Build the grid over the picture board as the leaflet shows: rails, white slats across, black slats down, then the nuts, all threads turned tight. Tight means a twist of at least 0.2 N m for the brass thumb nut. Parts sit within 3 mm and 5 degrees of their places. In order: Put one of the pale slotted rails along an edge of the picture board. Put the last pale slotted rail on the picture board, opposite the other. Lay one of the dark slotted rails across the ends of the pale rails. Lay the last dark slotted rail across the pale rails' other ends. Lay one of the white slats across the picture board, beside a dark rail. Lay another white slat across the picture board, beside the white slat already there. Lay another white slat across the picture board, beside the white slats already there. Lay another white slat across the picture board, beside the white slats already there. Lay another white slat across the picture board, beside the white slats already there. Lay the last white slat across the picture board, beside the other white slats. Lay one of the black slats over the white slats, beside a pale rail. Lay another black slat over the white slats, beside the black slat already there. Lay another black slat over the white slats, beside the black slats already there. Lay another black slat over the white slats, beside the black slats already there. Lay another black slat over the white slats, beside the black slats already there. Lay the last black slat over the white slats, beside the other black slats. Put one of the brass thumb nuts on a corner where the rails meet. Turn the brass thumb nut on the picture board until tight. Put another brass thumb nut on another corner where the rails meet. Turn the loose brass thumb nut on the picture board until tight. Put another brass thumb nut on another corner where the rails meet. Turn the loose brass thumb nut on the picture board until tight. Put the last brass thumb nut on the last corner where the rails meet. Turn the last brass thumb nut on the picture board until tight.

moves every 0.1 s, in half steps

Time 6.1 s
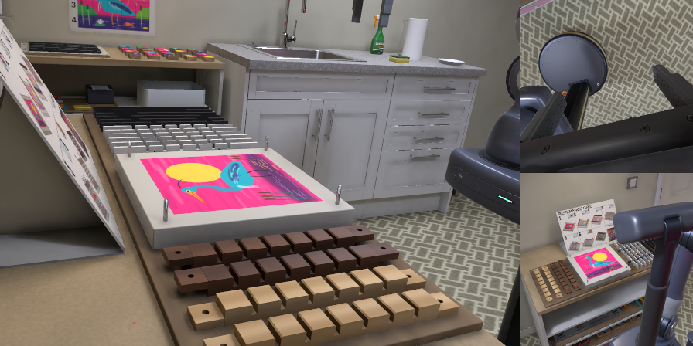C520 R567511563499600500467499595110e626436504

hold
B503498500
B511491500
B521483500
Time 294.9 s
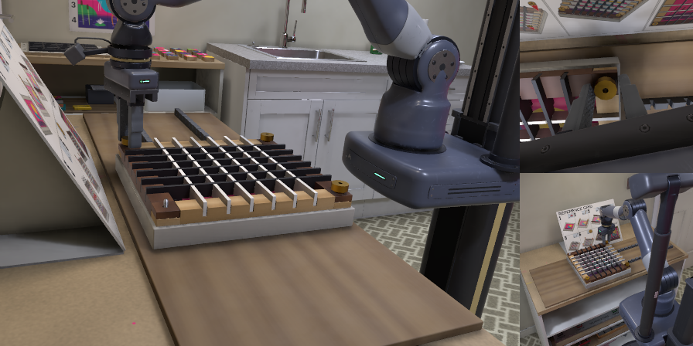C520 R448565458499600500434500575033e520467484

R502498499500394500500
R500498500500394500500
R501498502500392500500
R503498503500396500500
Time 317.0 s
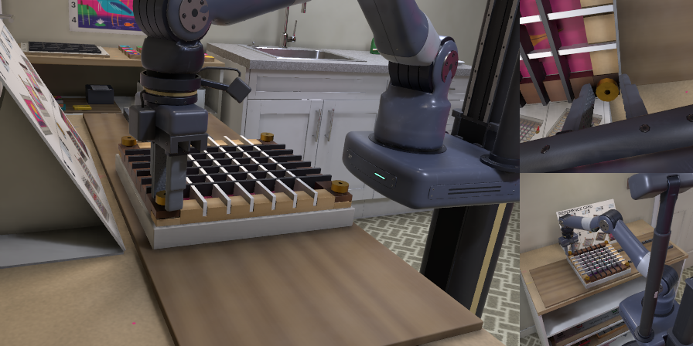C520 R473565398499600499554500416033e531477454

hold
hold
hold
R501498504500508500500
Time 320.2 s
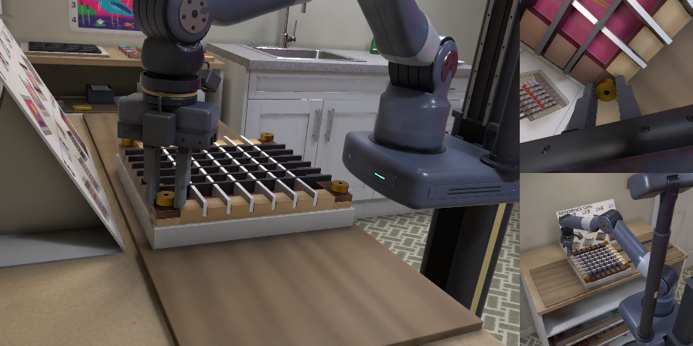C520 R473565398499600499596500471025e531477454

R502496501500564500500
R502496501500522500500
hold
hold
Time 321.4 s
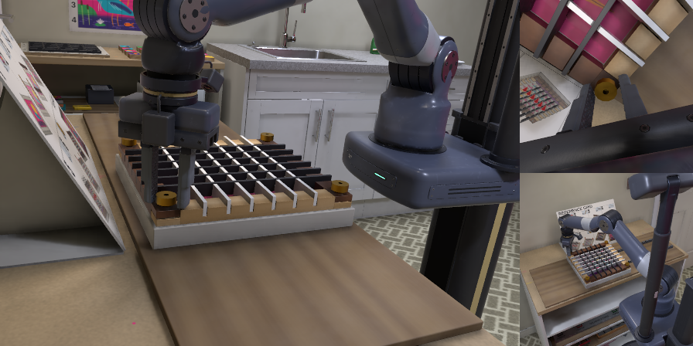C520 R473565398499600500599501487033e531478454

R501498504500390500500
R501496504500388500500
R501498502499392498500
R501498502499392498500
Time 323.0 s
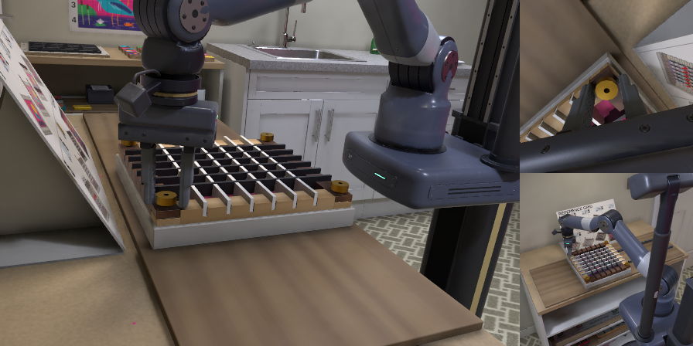C520 R473565398499600500400499493033e531477454

R501498504500390500500
R501496504500390500500
R501496504500390500500
R502498501500390500500
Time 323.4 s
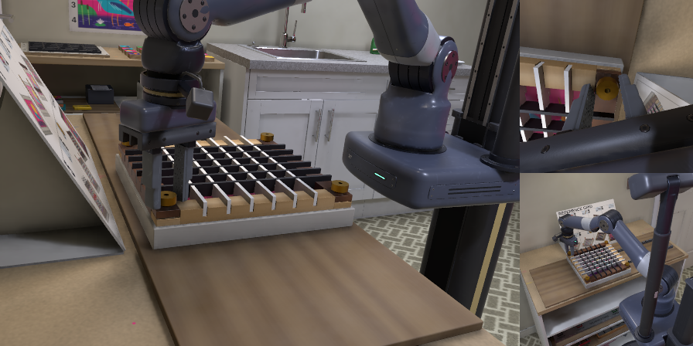C520 R473565398499600500439499421033e531477454

R502498501500390500500
R501498502500392500500
R501498504500392500500
R501498504500390500500
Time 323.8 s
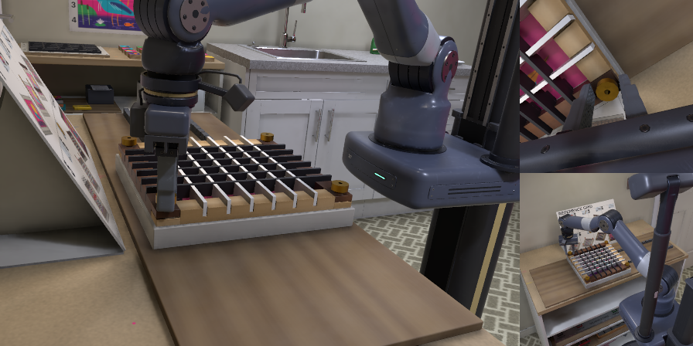C520 R473565398499600500517500402033e531477454

R501498502500398500500
R501498502500436500500
hold
hold
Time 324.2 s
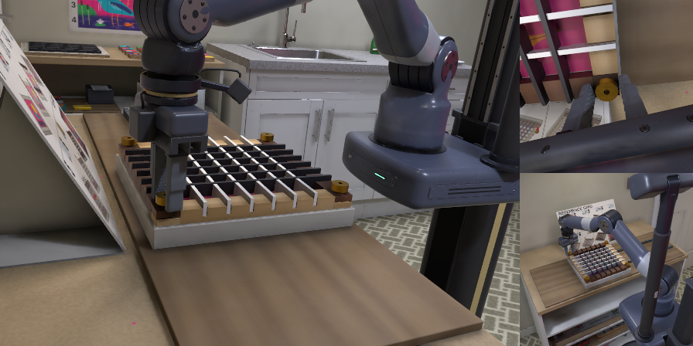C520 R473565398499600500554500416033e531477454

hold
R501496504500500500467
hold
hold
R501498504
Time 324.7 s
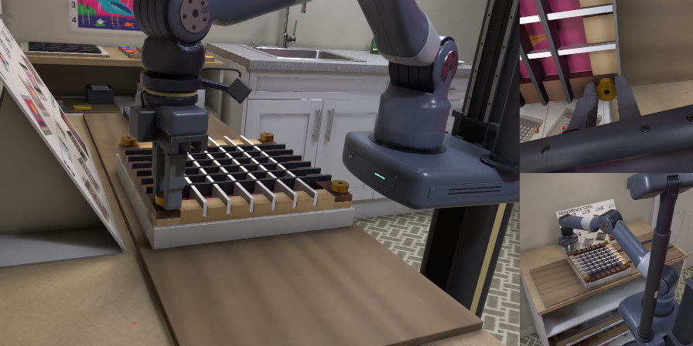C520 R473565398499600500554500416023e531477454

hold
hold
R501498504500526500500
R501498504500570500500
R501498504500598500500
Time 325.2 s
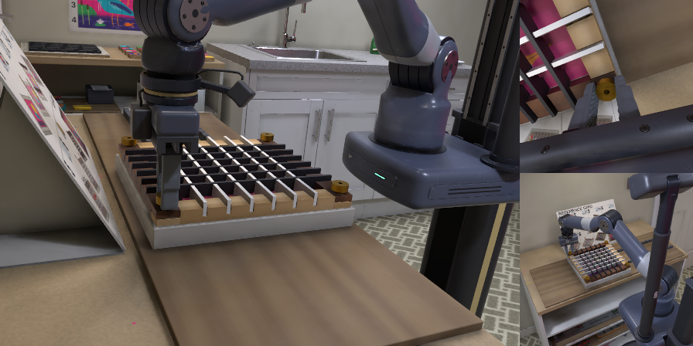C520 R473565397499600500522500402023e531477454

R501498504498608501500
R501498504498610501500
R501498504500610500500
R501498504500610500500
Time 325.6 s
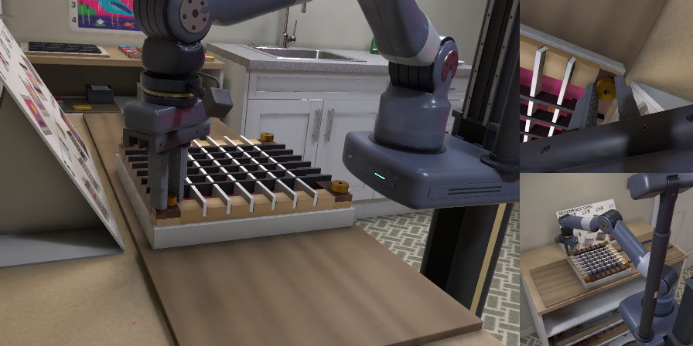C520 R473565397499600499443499418023e531477454

R502498506500612500500
R502498506500610500500
R502498506500612500500
R502498506500610500500
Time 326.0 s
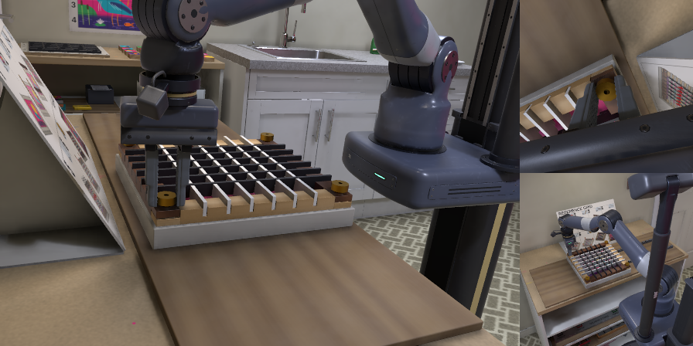C520 R473565397500600499401500488023e531478454

R502498506500610500500
R502498508500610500500
R504498507500610500500
R504498507500610500500
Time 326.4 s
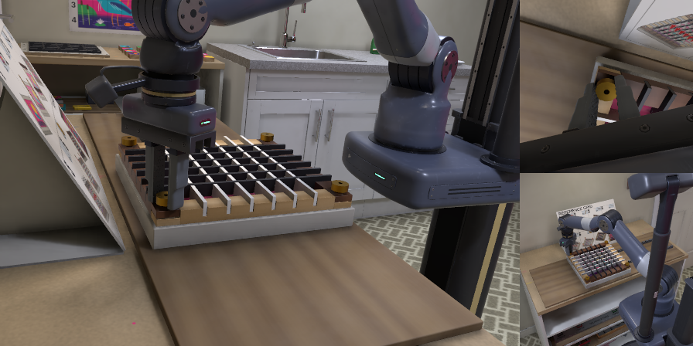C520 R473565397499600499424500565023e531477454

R504498507500612500500
R504498507500610500500
R504498505500612500500
R506498505500612500500
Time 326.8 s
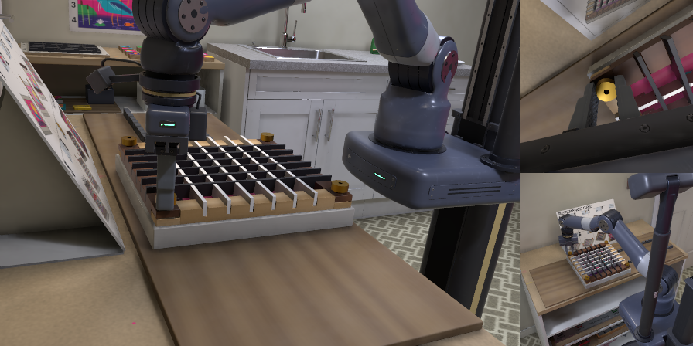C520 R473565397499600499498501600023e531477454

R506498505500612500500
R506498505500610500500
R506498505500612500500
R505498503500612500500
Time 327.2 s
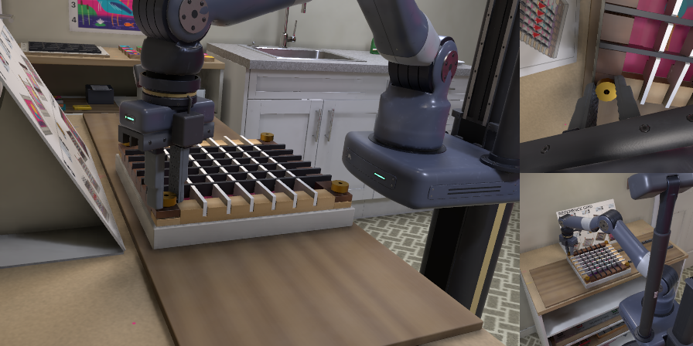C520 R473565398499600500573501568023e531477454

R505498503500608500500
R505498503498610501500
R503498503498610501500
R503498503498612501500
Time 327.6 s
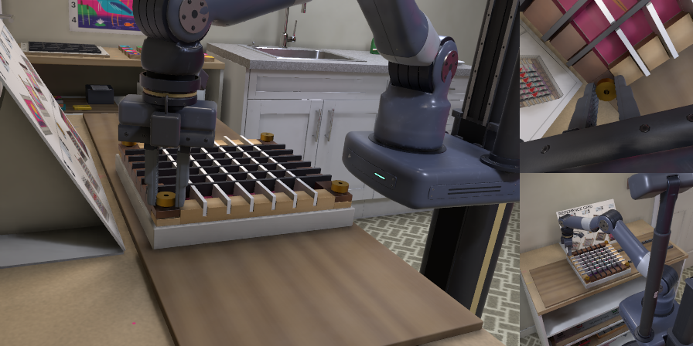C520 R473565398499600500600501492023e531477454

R503498503500612500500
R502498501500586500500
R502498501500542500500
hold
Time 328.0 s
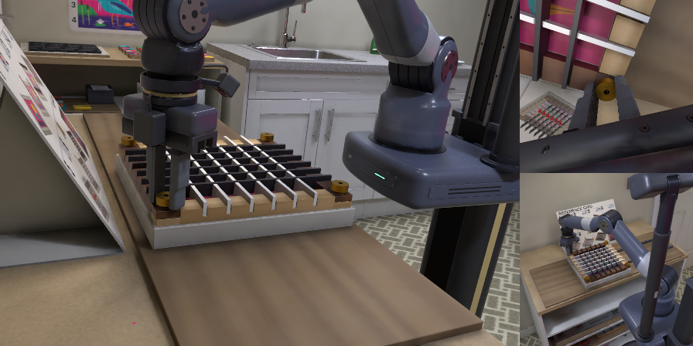C520 R473565398499600500584500445023e531478454

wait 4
R502498501
hold
hold
R502498501500500500510
hold
hold
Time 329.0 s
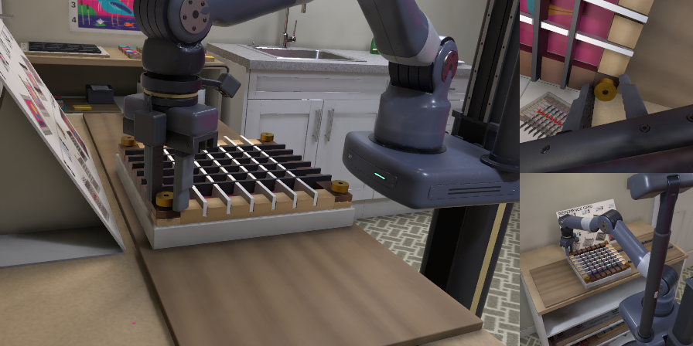C520 R473565397500600500584500445033e531478454

hold
R501498504500474500500
R501498504500430500500
R501496502500400500500
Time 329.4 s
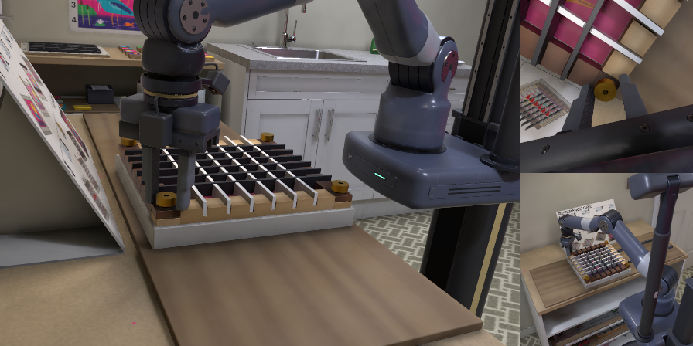C520 R473565397499600500597501477033e531478454

R501496502500392500500
R501498502500390500500
R501498504499390498500
R503498503499390498500
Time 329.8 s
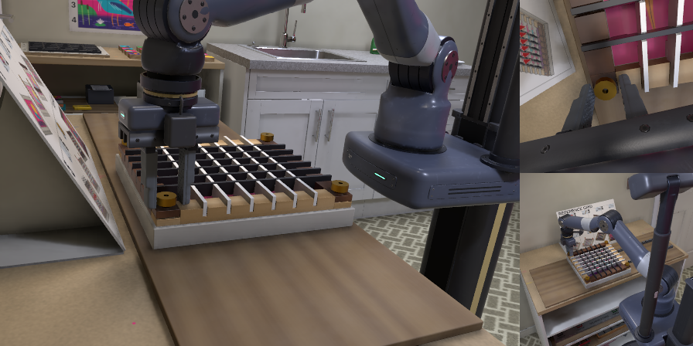C520 R473565397500600500582500557033e531478454

R501498504500390500500
R501498502500392500500
R502498501500392500500
R503498503500392500500
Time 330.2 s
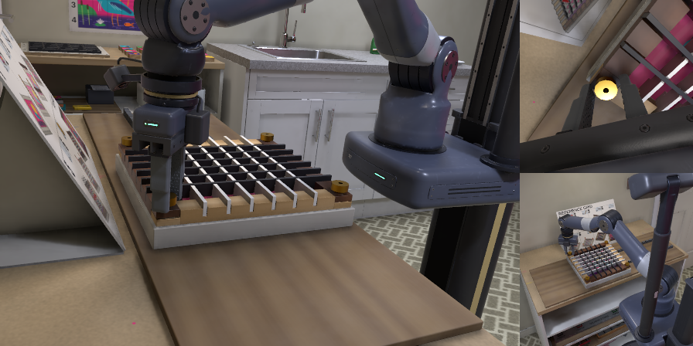C520 R473565397499600500512501599033e531478454

R501496504500392500500
R501496502500392500500
R501498502500390500500
R501498504500390500500
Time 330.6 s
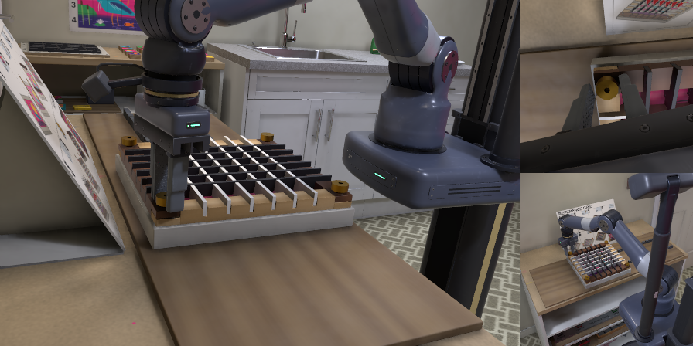C520 R473565397499600499435500576033e531477454

R501498504500390500500
R501498502500392500500
R501498502502392499500
R501498504502390499500
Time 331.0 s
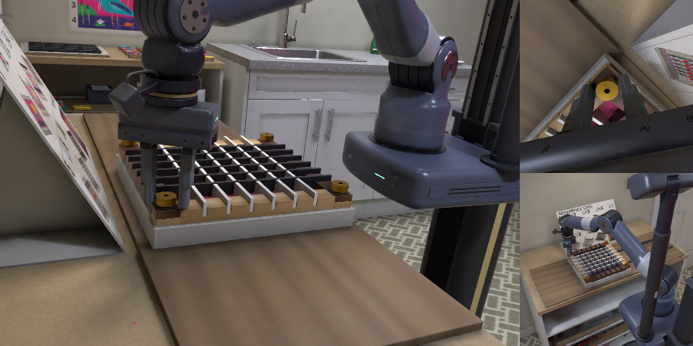C520 R473565397499600500400499503033e531478454

R503498503500390500500
R502496501500390500500
R501496502500392500500
R501498504500392500500
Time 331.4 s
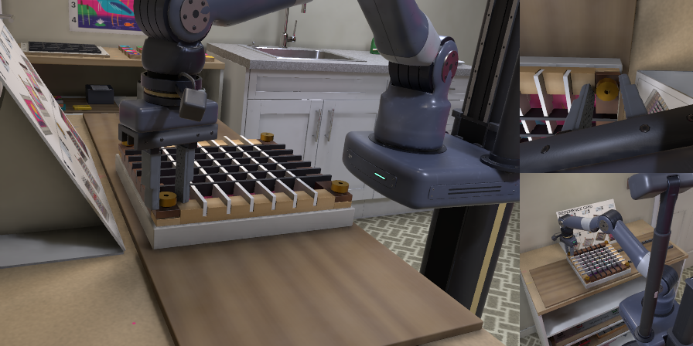C520 R473565397499600499431499427033e531477454

R501498504500392500500
R501498502500392500500
R501498502500392500500
R503498503500392500500
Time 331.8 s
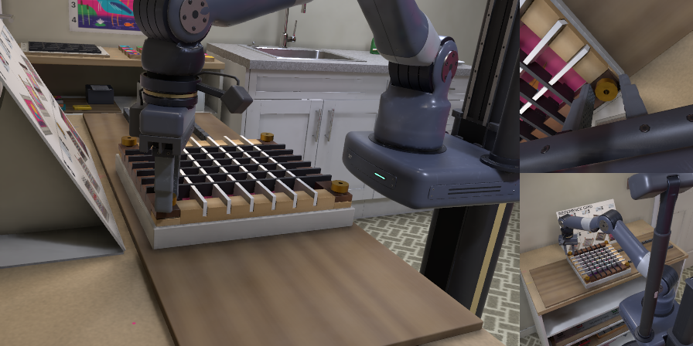C520 R473565397499600499506499400033e531478454

R503498503500390500500
R501498502500414500500
R501498502500458500500
hold
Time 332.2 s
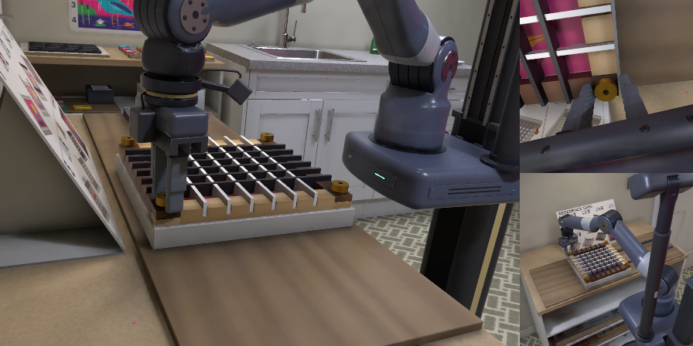C520 R473565397499600500554500416033e531478454

hold
hold
R501496504500500500467
hold
hold
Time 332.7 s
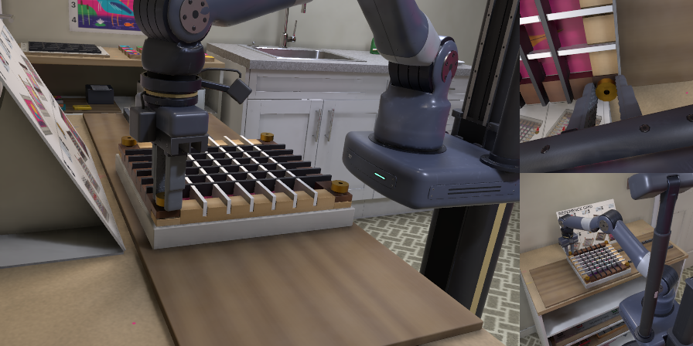C520 R473565398499600500554500416025e531478454

hold
R502498501498526501500
R502498501498570501500
R501498502500598500500
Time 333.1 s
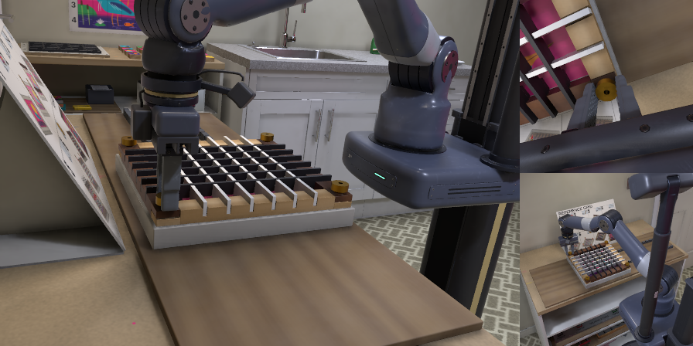C520 R473565397499600500522500402025e531477454

R501498502500606500500
R501498502500612500500
R501498504498610501500
R501498504498610501500
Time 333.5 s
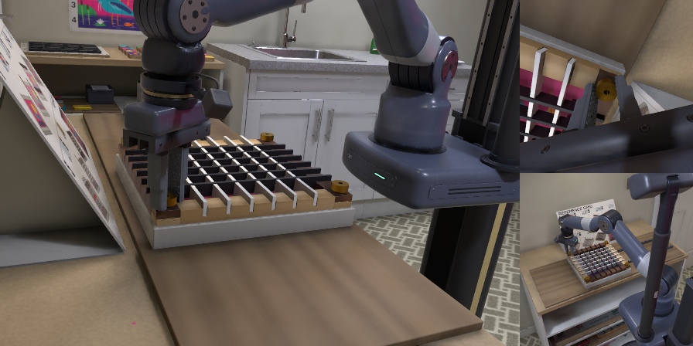C520 R473565397499600499442499418025e531478454

R501498504500610500500
R501498504500608500500
R502498506500610500500
R504498505500612500500
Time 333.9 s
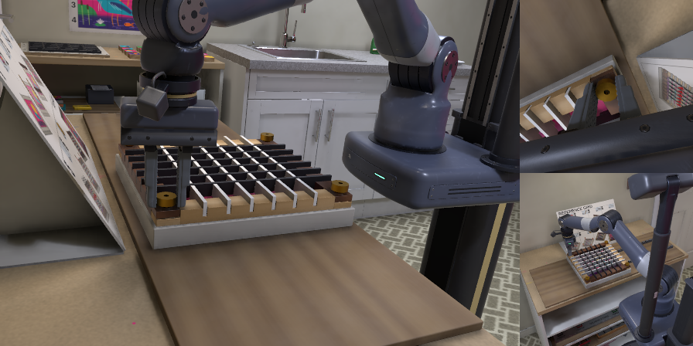C520 R473565397500600499401499488025e531478454

R504498505500610500500
R504498505500610500500
R504498505500608500500
R504498505500608500500
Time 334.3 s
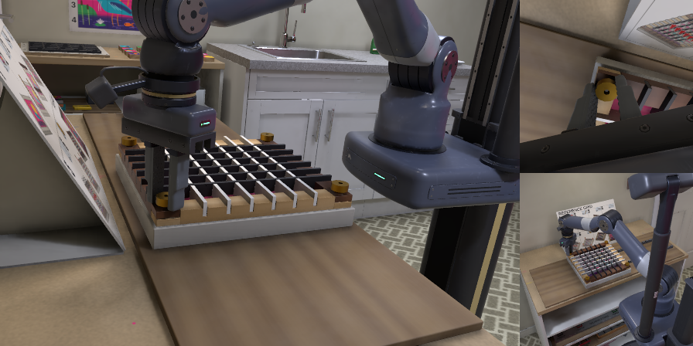C520 R473565397499600499425500566025e531478454

R506498505500610500500
R506498505500610500500
R506498505500610500500
R506498505499610498500
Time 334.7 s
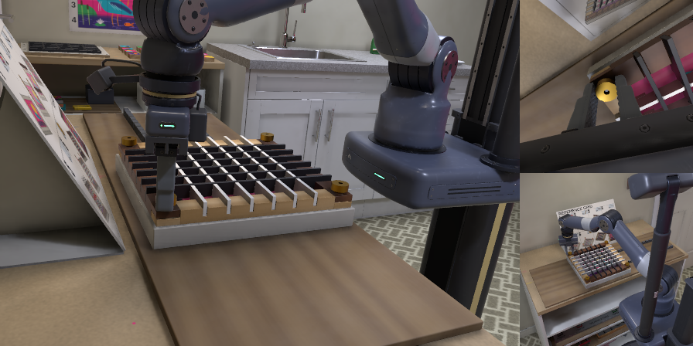C520 R473565397499600499498501600025e531477454

R507498504499610498500
R507498502499610498500
R507498502500610500500
R507498502500610500500
